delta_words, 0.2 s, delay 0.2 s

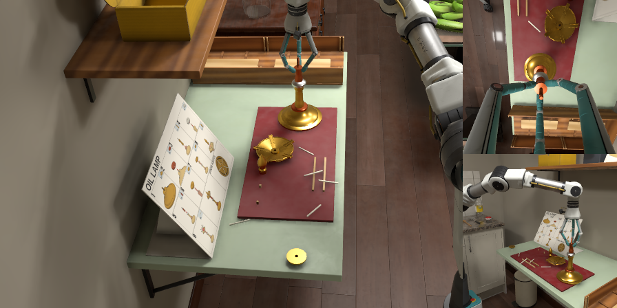R 114 1096 1680, 0 100 1, -81 -1 58, 22, tips 0 -15 199, 16 9 199, -16 9 200. Base. Camera 2134, -6 65 76, 100 10 0

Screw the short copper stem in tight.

R left 1 near 1 ccw 19 open 3t500498500i501501500m499501500 B500500500
